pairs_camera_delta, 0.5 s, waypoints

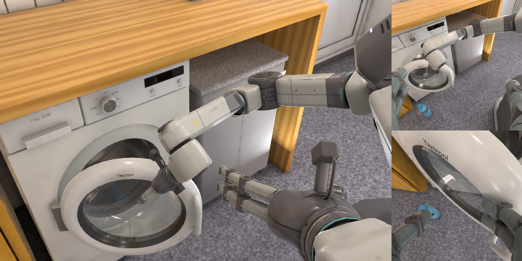R -119 168 965, -46 43 78, 64 -45 62, 68, tips 0 -44 145, 12 41 146, -12 42 147. L 112 74 464, -8 -16 98, 99 10 10, 126, tips 0 75 145, 12 -74 147, -12 -74 147. Camera 1342, 0 -79 -62

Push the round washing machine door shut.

R: position x=-15 y=-70 z=+95 rotation rx=+9.1 ry=+1.1 rz=+5.8 grip=+1 thumb thumb_x=+0 thumb_y=+0 thumb_z=+0 index index_x=+0 index_y=+1 index_z=+0 middle middle_x=+0 middle_y=+0 middle_z=+0 | L: position x=+0 y=+0 z=+0 rotation rx=-0.1 ry=+0.0 rz=+0.0
